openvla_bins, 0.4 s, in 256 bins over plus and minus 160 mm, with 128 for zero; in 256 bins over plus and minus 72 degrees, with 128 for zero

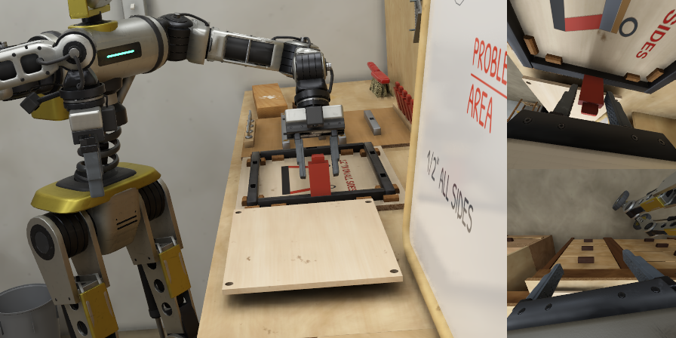R -254 15 1215, 9 95 29, -20 -27 94, 110. L 124 3 1422, 7 96 -27, 100 -8 -5, 51. Base. Camera 492, -10 -95 -28

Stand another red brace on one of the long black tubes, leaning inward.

128 128 128 128 128 128 255 132 93 141 127 122 126 118 128 128 128
